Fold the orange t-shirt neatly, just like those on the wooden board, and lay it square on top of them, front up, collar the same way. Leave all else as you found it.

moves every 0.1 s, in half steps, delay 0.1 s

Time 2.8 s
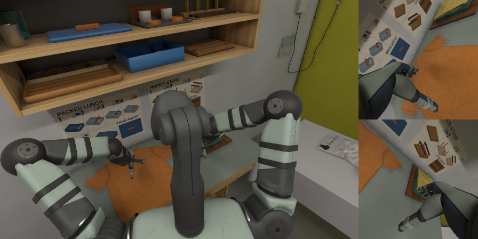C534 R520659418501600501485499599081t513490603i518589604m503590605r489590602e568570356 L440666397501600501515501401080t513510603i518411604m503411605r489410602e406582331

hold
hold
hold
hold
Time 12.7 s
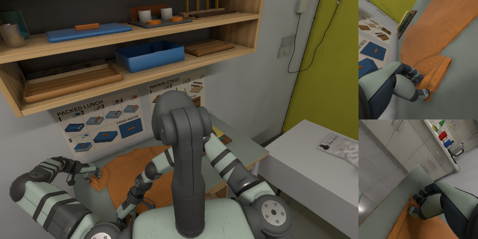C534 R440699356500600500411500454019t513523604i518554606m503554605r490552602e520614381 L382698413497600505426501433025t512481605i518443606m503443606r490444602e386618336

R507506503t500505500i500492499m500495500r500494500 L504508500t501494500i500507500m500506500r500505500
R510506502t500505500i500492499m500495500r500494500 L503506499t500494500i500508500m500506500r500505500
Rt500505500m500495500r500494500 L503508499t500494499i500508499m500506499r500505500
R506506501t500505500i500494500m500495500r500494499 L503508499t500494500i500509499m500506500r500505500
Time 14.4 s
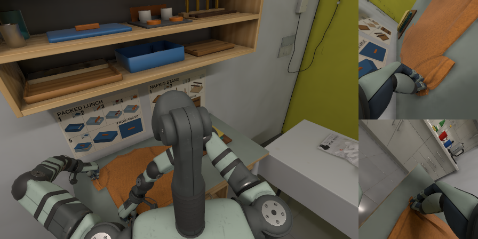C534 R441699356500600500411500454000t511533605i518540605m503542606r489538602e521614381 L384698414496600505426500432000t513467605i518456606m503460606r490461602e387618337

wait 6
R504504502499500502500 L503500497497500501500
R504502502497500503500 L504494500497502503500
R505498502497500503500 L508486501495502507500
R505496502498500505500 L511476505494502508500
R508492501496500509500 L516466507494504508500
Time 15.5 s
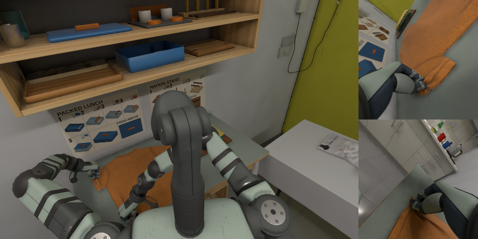C534 R442699357498600499411498454000t511534605i518540605m503542606r489538602e522614382 L384697414494600502426497433000t513466605i518456606m503460606r490461602e388616338

R508490501493498510500 L521460507493504510500
R510490502494498508500 L526458511493504512500
R512488503494500508500 L529462515490504513500
R511488505495500511500 L532464516490504513500
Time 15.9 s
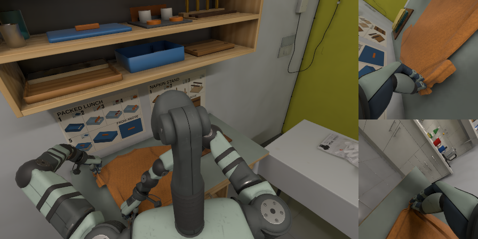C534 R443697357492600495412490453000t511534605i518540605m503542606r489538602e527616385 L388689417486599497424488436000t513466605i518456606m503460606r490461602e392609342

R511490505495498511500 L533466519491504511500
R513492506493498510500 L535470520493504512500
R514492504493500510500 L539474521493504512500
R515492506493500510500 L542478523490504513500
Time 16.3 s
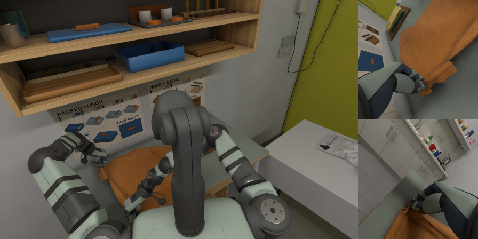C534 R445695359484598490414482453000t511534605i518539605m503542606r489538602e533617387 L394683421477597491424476439000t513466605i518456606m503460606r490461602e400602348

R515494506493500510500 L543482521490504513500
R515494506493500510500 L542486523493504512500
R515496506493498510500 L542490523493504512500
R515498506493498510500 L542496523491504511500
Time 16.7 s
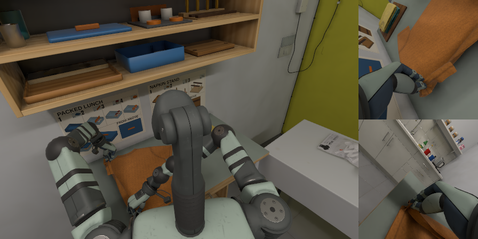C534 R447694360477596485415473454000t511534605i518539605m503542606r489538602e539620390 L403679426468593485425465444000t513466605i518456606m503460606r490461602e411600355

R515498506495500511500 L544500524491504511500
R515498506495500511500 L544506524493504512500
R515500506493498510500 L543510521492504514500
R515502506493498510500 L540514519492504514500
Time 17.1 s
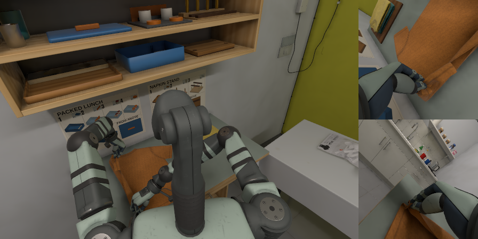C534 R450693362469593481418464455000t511534604i518539605m502542606r489538602e545624392 L412679432459589480427455449000t513466605i518456606m503461606r490461602e422601363

R513504506493500510500 L539518521493504512500
R513504506493500510500 L538522519491504511500
R513504506494498508500 L534526517491504511500
R511506505494498508500 L530528515493504512500
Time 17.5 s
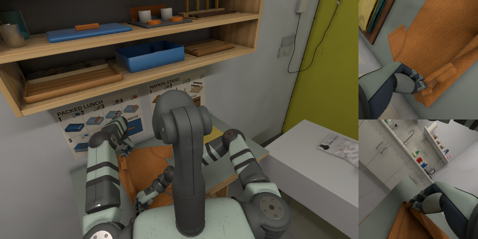C534 R452694364463590476422456456000t511534604i518539604m502542606r489538602e550628393 L420683436450583475430445454000t513466605i518456606m503461606r490461602e434608371

R509508504495500511500 L527532512492504514500
R507508503495500511500 L526534509492504514500
R506506501493500510500 L523534508493504512500
R506506501494500508500 L515528505494504508500
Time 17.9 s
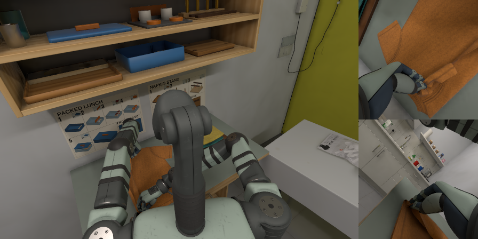C534 R454696365456586472426448457000t511534604i518539604m502543606r489538602e553633393 L426690440442576471435435460000t513466605i518456606m503461606r490461602e444621376

R504506500495498507500 L511524500495504507500
R503504499 L507518499498504505500
R501502498499500502500 L504514495498502505500
R501502498 Le503540497
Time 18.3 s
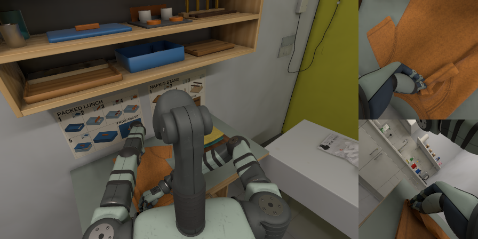C534 R455697365453582469429443459000t511535604i518539604m502543606r489538602e555637393 L428696442437571470438430465000t513466605i518456606m503461606r490461602e448633377

R501502498499500502500 L502500495
hold
hold
hold
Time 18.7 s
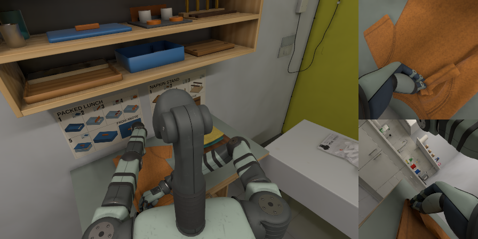C534 R455698365451582468429442459000t511535604i518539604m502543606r489538602e555638393 L429697442436570469439429465000t513466605i518456606m503461606r490461602e449639377

hold
hold
R499500497
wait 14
R499498497t508538475i496479487m502487492r500502500 L500496491t506461474i497524487m502512492r500499500
R499496497t505521489i498493495m501497496r499508501 Lt503479489i498510494m501501496r499492500
